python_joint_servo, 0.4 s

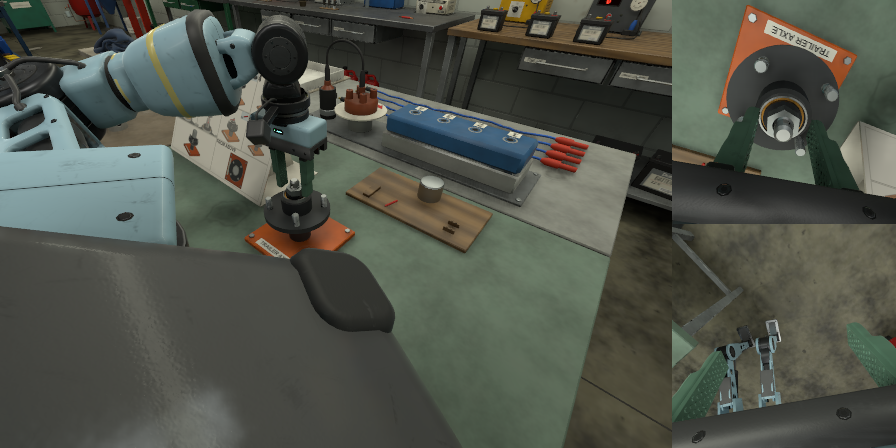R joints 10 137 42 100 134 -92 37, 444 -297 315, 0 0 -100, 0 -100 0, 110. L joints 113 113 -68 128 101 -100 -128, 270 513 134, -1 0 -100, -58 81 1, 44. Torso joints 349. Base. Head 67 42. Camera 166 77 436, 29 69 -67, 92 -39 0
right.servo_j([0.177, 2.388, 0.734, 1.753, 2.345, -1.606, 0.649])
right.gripper.move(0.110)
left.servo_j([1.977, 1.968, -1.189, 2.227, 1.769, -1.748, -2.236])
left.gripper.move(0.044)
torso.move(0.349)
base.move(0.000, 0.000, 0.000)
head.move(1.173, 0.731)

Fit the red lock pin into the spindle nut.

right.servo_j([0.172, 2.390, 0.733, 1.753, 2.344, -1.602, 0.649])
left.servo_j([1.912, 1.846, -1.037, 2.126, 1.800, -1.837, -2.287])
torso.move(0.350)
